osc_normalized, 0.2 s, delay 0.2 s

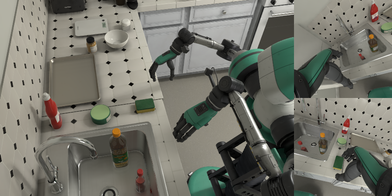R 381 -344 203, 6 35 -93, 99 -15 1, 64, tips 15 8 125, 21 87 125, 4 87 125, -12 87 122, -27 89 109. L 374 42 336, 0 -1 -100, -98 -17 0, 96, tips 15 12 123, 21 -106 124, 4 -106 125, -13 -107 122, -28 -104 102. Camera 628 577 1170, -12 -64 -76, -98 19 -1

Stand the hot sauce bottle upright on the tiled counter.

[0.080, 0.261, -0.131, 0.104, -0.034, -0.069, -0.33, 0.001, -0.030, 0.000, 0.000, 0.016, 0.002, 0.000, 0.004, 0.003, 0.000, 0.000, 0.000, 0.000, 0.000, 0.000, -0.064, 0.157, -0.002, -0.006, 0.006, 0.054, -1.00, 0.000, 0.000, 0.000, 0.000, 0.000, 0.000, 0.000, 0.000, 0.000, 0.000, 0.000, 0.000, 0.000, 0.000, 0.000]
